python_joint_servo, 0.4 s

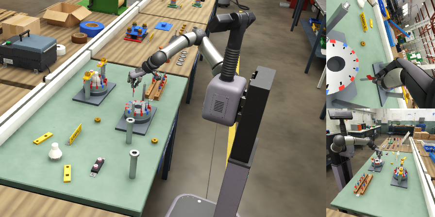R joints 125 31 67 113 -106 -57 51, 502 20 152, 20 -18 -96, 82 57 6, 0, tips 12 31 105, 14 44 106, 6 37 61, -9 34 54. Torso joints 721. Base. Camera -157 1504 1000, 27 -82 -51, -92 -37 11
arm.servo_j([2.176, 0.537, 1.166, 1.975, -1.854, -0.992, 0.899])
arm.gripper.move(0.000)
arm.move_thumb(0.012, 0.031, 0.105)
arm.move_index(0.014, 0.044, 0.106)
arm.move_middle(0.006, 0.037, 0.061)
arm.move_ring(-0.009, 0.034, 0.054)
torso.move(0.721)
base.move(0.000, 0.000, 0.000)

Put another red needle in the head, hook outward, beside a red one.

arm.servo_j([2.236, 0.122, 1.264, 1.877, -1.758, -1.348, 1.472])
arm.move_thumb(0.013, 0.035, 0.104)
arm.move_index(0.014, 0.044, 0.105)
arm.move_ring(-0.009, 0.034, 0.055)
